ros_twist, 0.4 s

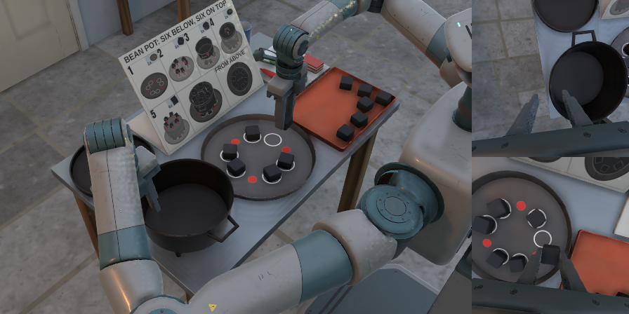R 509 -54 74, -1 0 -100, 12 -99 0, 37. L 493 462 165, 0 -13 -99, 0 -99 13, 54. Base. Camera -74 797 1040, 45 -50 -74, -74 -67 0

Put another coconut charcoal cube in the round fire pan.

right_twist: {linear: {x: 0.013, y: 0.027, z: -0.085}, angular: {x: -0.01, y: 0.01, z: 0.02}}
right_gripper: {position: 0.000}
left_twist: {linear: {x: 0.000, y: 0.000, z: 0.000}, angular: {x: 0.00, y: 0.00, z: 0.00}}
left_gripper: {position: 0.054}
cmd_vel: {linear: {x: 0.000, y: 0.000}, angular: {z: 0.000}}
